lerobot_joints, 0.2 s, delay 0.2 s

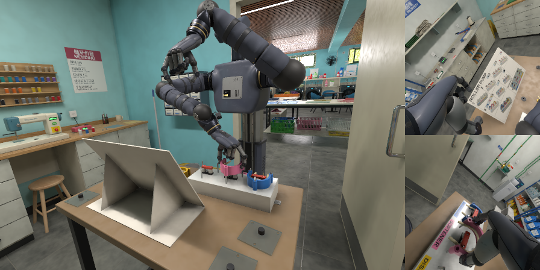R joints 85 1 -107 82 105 -38 -28, 424 178 125, 0 0 -100, -18 98 0, 77, tips 15 2 125, 23 94 126, 6 93 125, -10 43 56, -22 41 51. L joints 85 27 -47 97 63 -102 35, 572 101 440, 0 0 -100, -94 34 0, 41, tips 15 -8 117, 15 -85 119, 6 -43 74, -10 -40 66, -21 -39 59. Torso joints 808. Base. Camera 994 553 415, -72 -65 -25, -65 75 -7
{"right_j1.pos": 85.0, "right_j2.pos": 1.1, "right_j3.pos": -106.9, "right_j4.pos": 82.4, "right_j5.pos": 104.5, "right_j6.pos": -38.3, "right_j7.pos": -28.2, "right_grip.pos": 80, "right_thumb_x.pos": 15.4, "right_thumb_y.pos": 1.9, "right_thumb_z.pos": 124.7, "right_index_x.pos": 23.3, "right_index_y.pos": 94.2, "right_index_z.pos": 126.1, "right_middle_x.pos": 6.3, "right_middle_y.pos": 92.9, "right_middle_z.pos": 125.2, "right_ring_x.pos": -10.1, "right_ring_y.pos": 43.2, "right_ring_z.pos": 55.8, "right_little_x.pos": -21.8, "right_little_y.pos": 41.5, "right_little_z.pos": 51.3, "left_j1.pos": 84.8, "left_j2.pos": 26.9, "left_j3.pos": -47.5, "left_j4.pos": 96.6, "left_j5.pos": 62.5, "left_j6.pos": -102.3, "left_j7.pos": 35.1, "left_grip.pos": 43, "left_thumb_x.pos": 14.8, "left_thumb_y.pos": -8.4, "left_thumb_z.pos": 116.9, "left_index_x.pos": 14.9, "left_index_y.pos": -85.3, "left_index_z.pos": 118.6, "left_middle_x.pos": 6.0, "left_middle_y.pos": -43.2, "left_middle_z.pos": 74.2, "left_ring_x.pos": -9.7, "left_ring_y.pos": -40.0, "left_ring_z.pos": 65.7, "left_little_x.pos": -21.3, "left_little_y.pos": -39.5, "left_little_z.pos": 59.3, "t1.pos": 808.4, "forward.pos": 0.0, "left.pos": 0.0, "turn_left.pos": 0.0}

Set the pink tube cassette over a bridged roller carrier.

{"right_j1.pos": 84.8, "right_j2.pos": 1.1, "right_j3.pos": -107.0, "right_j4.pos": 82.2, "right_j5.pos": 104.3, "right_j6.pos": -38.2, "right_j7.pos": -28.3, "right_grip.pos": 65, "right_thumb_x.pos": 15.4, "right_thumb_y.pos": 18.8, "right_thumb_z.pos": 124.7, "right_index_x.pos": 23.5, "right_index_y.pos": 87.6, "right_index_z.pos": 126.8, "right_middle_x.pos": 6.2, "right_middle_y.pos": 84.0, "right_middle_z.pos": 124.4, "right_ring_x.pos": -10.2, "right_ring_y.pos": 43.5, "right_ring_z.pos": 55.6, "right_little_x.pos": -21.1, "right_little_y.pos": 40.6, "right_little_z.pos": 52.1, "left_j1.pos": 84.8, "left_j2.pos": 26.9, "left_j3.pos": -47.5, "left_j4.pos": 96.6, "left_j5.pos": 62.5, "left_j6.pos": -102.3, "left_j7.pos": 35.1, "left_grip.pos": 43, "left_thumb_x.pos": 14.8, "left_thumb_y.pos": -8.3, "left_thumb_z.pos": 116.9, "left_index_x.pos": 14.7, "left_index_y.pos": -85.3, "left_index_z.pos": 118.7, "left_middle_x.pos": 6.0, "left_middle_y.pos": -43.6, "left_middle_z.pos": 73.5, "left_ring_x.pos": -9.7, "left_ring_y.pos": -39.9, "left_ring_z.pos": 65.7, "left_little_x.pos": -21.2, "left_little_y.pos": -39.5, "left_little_z.pos": 59.0, "t1.pos": 808.4, "forward.pos": 0.0, "left.pos": 0.0, "turn_left.pos": 0.0}
